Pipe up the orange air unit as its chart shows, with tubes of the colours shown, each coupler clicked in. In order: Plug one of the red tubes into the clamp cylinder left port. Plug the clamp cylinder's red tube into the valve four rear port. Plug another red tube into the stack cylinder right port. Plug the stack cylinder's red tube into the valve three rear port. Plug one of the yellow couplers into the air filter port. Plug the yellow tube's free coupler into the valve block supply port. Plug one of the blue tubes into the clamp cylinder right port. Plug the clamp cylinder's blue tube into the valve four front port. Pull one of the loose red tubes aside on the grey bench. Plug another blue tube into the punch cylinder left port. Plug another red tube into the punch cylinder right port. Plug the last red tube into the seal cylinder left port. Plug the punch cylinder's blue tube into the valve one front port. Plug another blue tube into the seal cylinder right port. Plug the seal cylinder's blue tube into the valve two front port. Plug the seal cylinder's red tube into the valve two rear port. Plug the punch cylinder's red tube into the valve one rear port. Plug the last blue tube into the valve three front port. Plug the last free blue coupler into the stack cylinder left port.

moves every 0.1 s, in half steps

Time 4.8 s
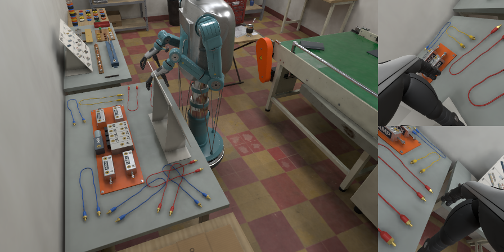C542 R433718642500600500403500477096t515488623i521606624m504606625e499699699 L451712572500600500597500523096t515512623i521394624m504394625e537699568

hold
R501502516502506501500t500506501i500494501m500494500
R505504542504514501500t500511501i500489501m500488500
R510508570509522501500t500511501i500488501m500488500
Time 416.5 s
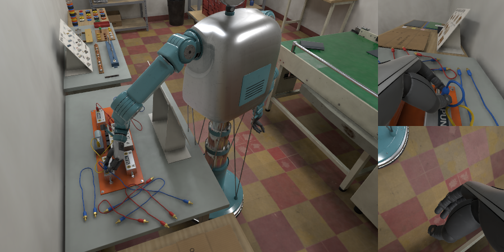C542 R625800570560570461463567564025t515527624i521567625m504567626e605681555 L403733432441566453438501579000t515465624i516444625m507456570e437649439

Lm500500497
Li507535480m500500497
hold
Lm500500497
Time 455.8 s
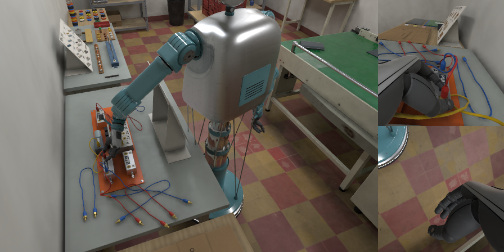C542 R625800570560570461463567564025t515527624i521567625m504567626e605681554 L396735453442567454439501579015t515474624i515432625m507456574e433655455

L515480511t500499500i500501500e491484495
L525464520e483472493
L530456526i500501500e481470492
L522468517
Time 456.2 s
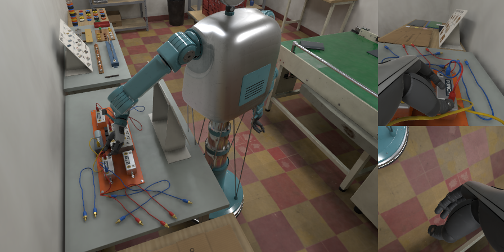C542 R625800570560570461463567564025t515527624i521567625m504567626e605681555 L400729456442567454439500579013t515473624i515433625m507456574e430650453

hold
hold
hold
hold
hold
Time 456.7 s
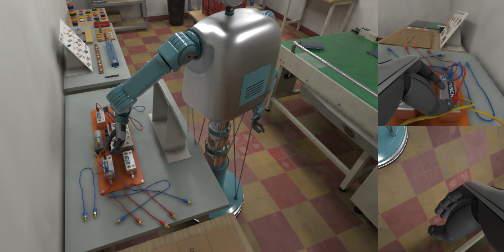C542 R625800570560570461463567564025t515527624i521567625m504567626e605681555 L401727457442567454439501579013t515473624i515433625m507456574e430650453

hold
E500499
E500498
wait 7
L503486499504506495500
L505470497508512488500
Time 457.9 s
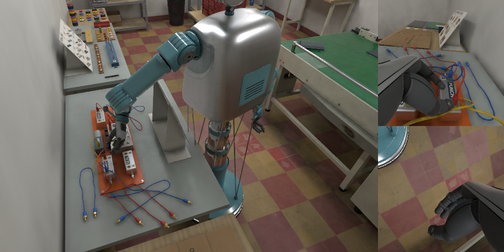C542 R625800570560570461463567564025t515527624i521567625m504567626e605681555 L402725457442569457441501581013t515473624i515433625m507456574e429648452

L506462494512518481500
L507464492514522475500
L507464490515524473500
L509464490513526471500
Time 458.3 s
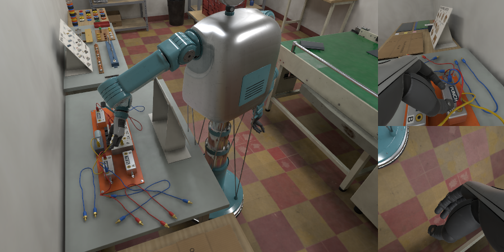C542 R625800570560570461463567564025t515527624i521567625m504567626e605681555 L404718456450582473455501589013t515473624i515433625m507456574e427636443

L512466489511526470500
L514468488509524469500
L520470483507524471500
L524472478507524471500
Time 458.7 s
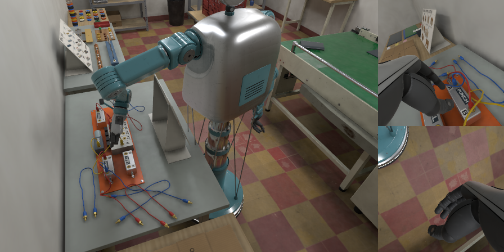C542 R625800570560570461463567564025t515527624i521567625m504567626e605681555 L408712454465593487473503596013t515473624i515433625m507456574e426622437

L527476473506524468500
L532478470504524468500
L538484466501524469500
L543490461501524469500
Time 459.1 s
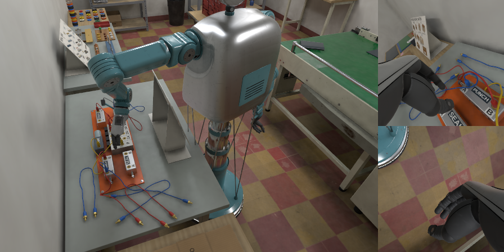C542 R625800570560570461463567564025t515527624i521567625m504567626e605681555 L416708447485599494491505599013t515473624i515433625m507456574e427608434

L550496455501526469500
L553502450499526468500
L560510443495524469500
L565516440495524469500
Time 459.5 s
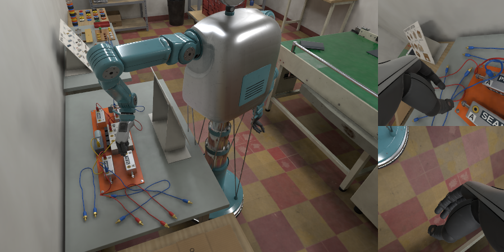C542 R625800570560570461463567564025t515527624i521567625m504567626e605681555 L428709436506600493511506599013t515473624i515433625m507456574e428600433

L570522436495524469500
L573526433492524470500
L574530431490524472500
L574534429490524472500
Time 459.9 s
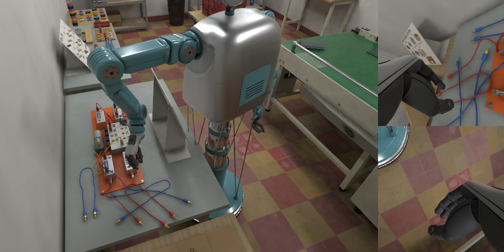C542 R625800570560570461463567564025t515527624i521567625m504567626e605681555 L444715422525596485530507595013t515473624i515433625m507456574e428603433

L574538429487524473500
L574542431487524475500
L572544430485524474500
L569544432485524474500
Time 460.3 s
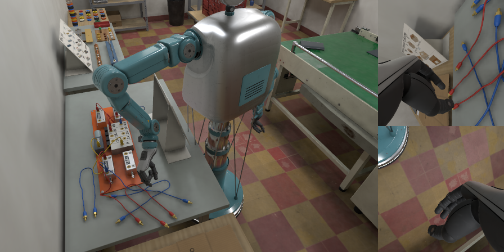C542 R625800570560570461463567564025t515527624i521567625m504567626e605681555 L460724406539587470547509588013t515473624i515433625m507456574e429616431

L566546435482524476500
L563546440482524476500
L556546440482522478500
L551546445483520482500
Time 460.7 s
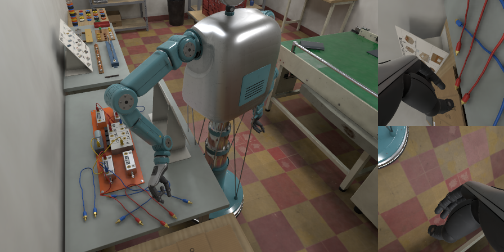C542 R625800570560570461463567564025t515527624i521567625m504567626e605681555 L473733393547575453563510577013t515473624i515433625m507456574e436633429

L535542454487514488500
L518536468494508494500
L506520481497504497500
hold
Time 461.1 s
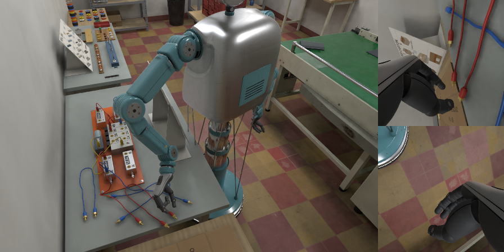C542 R625800570560570461463567564025t515527624i521567625m504567626e605681555 L477739386547570447567510573013t515473624i515433625m507456574e442642429

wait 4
L497502501
hold
hold
hold
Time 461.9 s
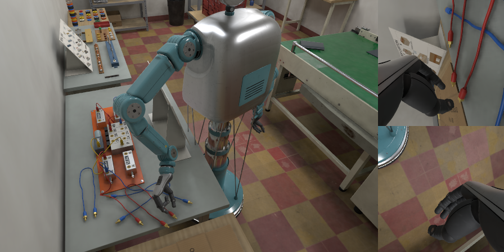C542 R625800570560570461463567564025t515527624i521567625m504567626e605681555 L477739387547570447567510573013t515473624i515433625m507456574e442642429

L503514497
L506530495500498500500
L509536492
L507534492
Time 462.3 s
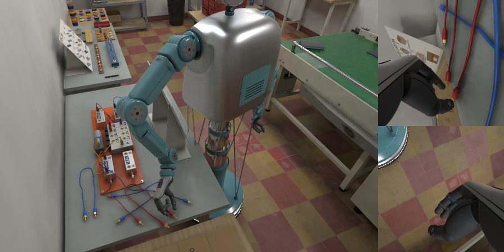C542 R625800570560570461463567564025t515527624i521567625m504567626e605681555 L478744386548570447567510574013t515473624i515433625m507456574e444646429

L506526495
L503518499t500498500i500502500
L500514500t500495500i500504500
L500512500i500504500
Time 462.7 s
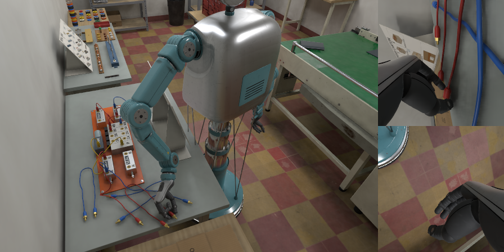C542 R625800570560570461463567564025t515527624i521567625m504567626e605681555 L479748385548570447567510574010t513471624i515435625m507456574e447650430

L500510500t502496500i500504500
Lt504496500i500504500
Lt504495500i500505500
Lt505495500i501505500
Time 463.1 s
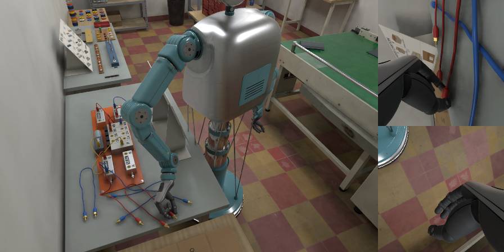C542 R625800570560570461463567564025t515527624i521567625m504567626e605681555 L479748385548570447567510574006t511468624i515438626m507456574e447650430

Lt505495500i501506500
Lt504495500i501507499
L502500501t504497499i501505498
L502492501t505491497i502510496m500500498
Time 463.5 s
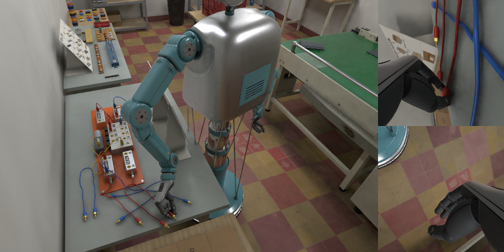C542 R625800570560570461463567564025t515527624i521567625m504567626e605681555 L478748385548570447567510574002t512466624i516441626m507456574e447650430

L500476500t505486495i503515494m500500497
L500458500t502488496i501511496m500500497
L500446500t501493498i501506498m500500497
L500444500m500500497
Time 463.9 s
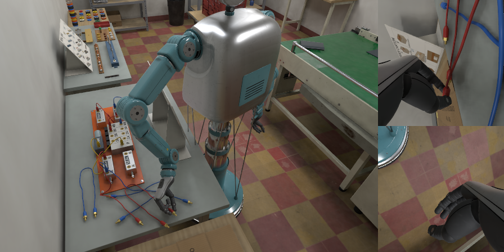C542 R625800570560570461463567564025t515527624i521567625m504567626e605681555 L479741385548570447567510574001t514466624i516442625m507456571e443644429

L500454500t501492498i501507498m500500497
L500466500t501493498m500500497
L501482498m500500497
Lt500493498m500500497
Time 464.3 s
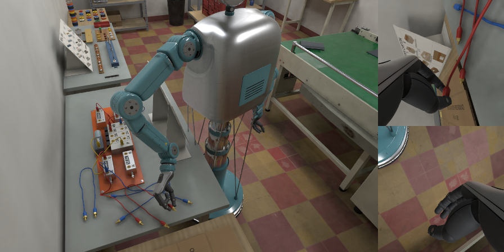C542 R625800570560570461463567564025t515527624i521567625m504567626e605681555 L479733385548570447567510574002t513466624i516442625m507456567e440638428

L500500500
Lm500499498
hold
hold
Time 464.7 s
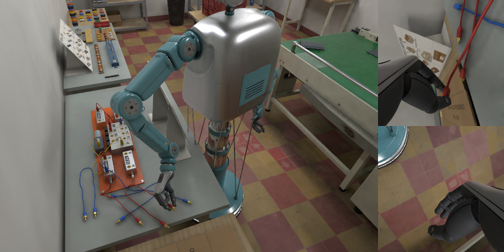C542 R625800570560570461463567564025t515527624i521567625m504567626e605681555 L479733385548570447567510574002t513466624i516442625m507455564e440638428

L498496506500490500500
L496490511502480501500
L493484517505470506500
L494482519506466508500
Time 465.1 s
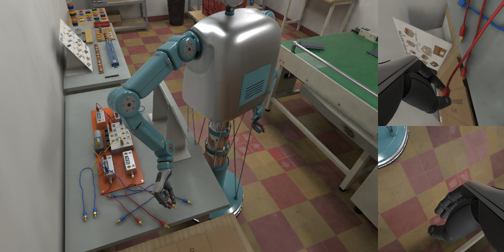C542 R625800570560570461463567564025t515527624i521567625m504567626e605681555 L478731387553572455557510582002t513466624i516442625m507455564e437634428

L493482521507464513500
L495480522508464513500
L496480520508464515500
L494480519508464515500
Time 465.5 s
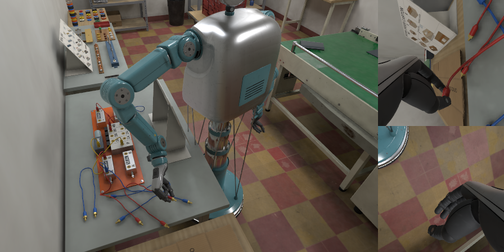C542 R625800570560570461463567564025t515527624i521567625m504567626e605681555 L477728392555579473533510594002t512466624i516442625m507455564e433625429

L494482519505464516500
L493482521503464516500
L495482522503464516500
L493482521503464518500
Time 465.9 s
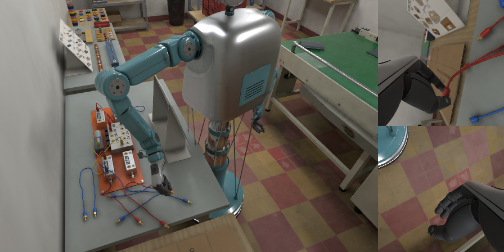C542 R625800570560570461463567564025t515527624i521567625m504567626e605681555 L476724397550586489506509599002t512466624i516442625m507455564e431618430

L493482521501464517500
L493482521499464516500
L493482523499464516500
L491484522499464516500
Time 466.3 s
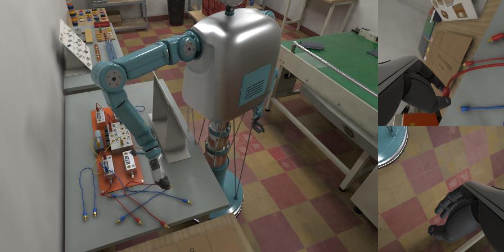C542 R625800570560570461463567564025t515527624i521567625m504567626e605681555 L474721402540592501479508597002t512466624i516442625m507455564e429611431

L491484522497464516500
L491484522495464515500
L491484522493466515500
L489486522493466515500
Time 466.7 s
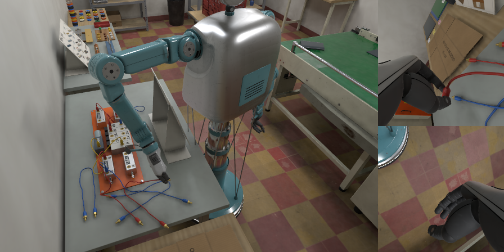C542 R625800570560570461463567564025t515527624i521567625m504567626e605681555 L471717407528596506454507588002t512466624i516442625m507455564e428605433

L488486524493464515500
L488486524491464514500
L487486523490464514500
L487486523490464514500
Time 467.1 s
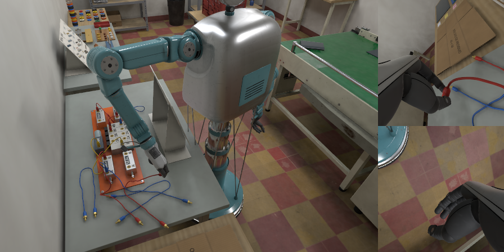C542 R625800570560570461463567564025t515527624i521567625m504567626e605681555 L468715412516599506432506573002t512466624i516442625m507455564e427600434

L487488523490466514500
L487488523488466511500e504484499
L486488525486464510500e505482497
L484488524487464508500
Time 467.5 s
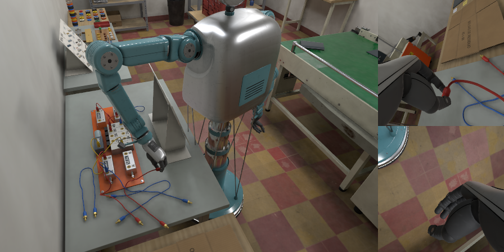C542 R625800570560570461463567564025t515527624i521567625m504567626e605681555 L465712417506600499415505553002t512466624i516442625m507455564e428596434

L482490524487464508500
L482492524485464508500
L482492524485464508500
L480492523486466506500
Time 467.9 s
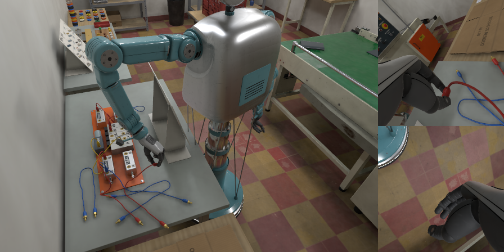C542 R625800570560570461463567564025t515527624i521567625m504567626e605681555 L461710422501599490404504528002t512466624i516442625m507455564e428594435

L480492523484466503500
L480494525482464503500
L477494526482466503500
L472496529480470502500
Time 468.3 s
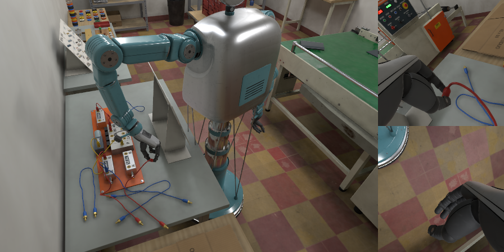C542 R625800570560570461463567564025t515527624i521567625m504567626e605681555 L457708426503597478400504503002t512466624i516442625m507455564e428593435

L463498537472482502500
L453502544464496501500
L446512546462502501500
L441522540460502502500t500492498i501508498
